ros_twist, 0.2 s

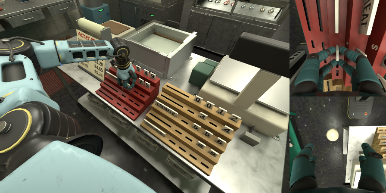R 376 -425 340, 0 0 -100, 0 100 0, 112, tips 19 -66 131, 19 66 131, -19 66 131, -19 -66 131. L 441 423 108, 12 1 -99, 99 0 12, 6, tips 19 10 131, 19 -12 131, -19 -8 130, -19 8 130. Base. Head 39 50. Camera 113 48 599, 50 40 -77, 63 -78 0

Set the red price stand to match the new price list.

right_twist: {linear: {x: 0.000, y: 0.000, z: 0.000}, angular: {x: 0.00, y: 0.00, z: 0.00}}
right_gripper: {position: 0.112}
right_thumb: {thumb_x: 0.000, thumb_y: 0.000, thumb_z: 0.000}
right_index: {index_x: 0.000, index_y: 0.000, index_z: 0.000}
right_middle: {middle_x: 0.000, middle_y: 0.000, middle_z: 0.000}
right_ring: {ring_x: 0.000, ring_y: 0.000, ring_z: 0.000}
left_twist: {linear: {x: -0.004, y: -0.001, z: 0.058}, angular: {x: 0.01, y: -0.06, z: -0.01}}
left_gripper: {position: 0.017}
left_thumb: {thumb_x: 0.000, thumb_y: 0.019, thumb_z: 0.000}
left_index: {index_x: 0.000, index_y: -0.016, index_z: 0.001}
left_middle: {middle_x: 0.000, middle_y: -0.020, middle_z: 0.001}
left_ring: {ring_x: 0.000, ring_y: 0.029, ring_z: 0.000}
cmd_vel: {linear: {x: 0.000, y: 0.000}, angular: {z: 0.00}}
head: {pan: 0.00, tilt: 0.00}
